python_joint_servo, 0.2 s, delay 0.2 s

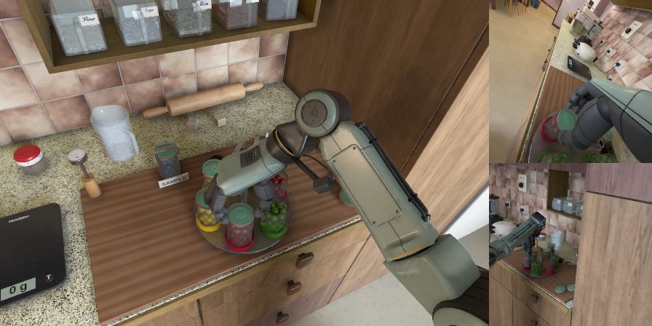R joints -3 2 113 31 -93 -53, 493 138 124, 0 0 -100, 44 90 0, 47, tips 19 22 148, 31 88 150, 8 88 150, -13 52 67. Torso joints 844. Base. Camera 185 336 654, 58 -38 -73, -51 -86 4
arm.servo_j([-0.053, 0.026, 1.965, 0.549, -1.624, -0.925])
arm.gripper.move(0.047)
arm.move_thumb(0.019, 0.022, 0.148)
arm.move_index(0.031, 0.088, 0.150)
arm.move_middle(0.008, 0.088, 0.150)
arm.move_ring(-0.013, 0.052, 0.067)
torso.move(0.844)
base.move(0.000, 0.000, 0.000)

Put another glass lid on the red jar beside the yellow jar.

arm.servo_j([-0.057, 0.013, 1.953, 0.544, -1.595, -0.942])
arm.gripper.move(0.032)
arm.move_thumb(0.019, 0.035, 0.146)
arm.move_index(0.030, 0.082, 0.149)
arm.move_middle(0.008, 0.082, 0.148)
